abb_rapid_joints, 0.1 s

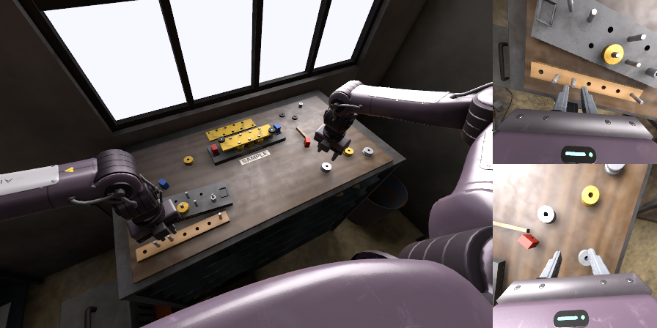R joints 98 64 -122 82 -64 -9 -5, 508 -491 75, 11 -24 -97, -91 -42 0, 52. L joints 94 37 -112 117 -71 -6 5, 383 127 88, 0 0 -100, 29 -96 0, 23. Torso joints 836. Base. Camera 127 -26 660, 58 -20 -79, -32 -95 0
T_ROB_R: MoveAbsJ [97.8,63.5,-121.8,82.2,-64.3,-8.5,-5.4], vmax, fine, tool0;
T_ROB_R: g_MoveTo 52.2;
T_ROB_L: MoveAbsJ [94.3,36.9,-112.3,116.9,-70.9,-6.2,5.1], vmax, fine, tool0;
T_ROB_L: g_MoveTo 23.2;
Set_torso [836.3];
Set_base [0.0,0.0,0.0];

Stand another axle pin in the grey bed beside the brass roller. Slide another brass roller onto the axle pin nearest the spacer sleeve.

T_ROB_R: MoveAbsJ [95.9,65.2,-121.2,75.7,-61.0,-8.1,-13.6], vmax, fine, tool0;
T_ROB_L: MoveAbsJ [94.3,37.1,-112.3,116.9,-70.9,-6.1,4.9], vmax, fine, tool0;
Set_base [0.1,0.0,0.0];
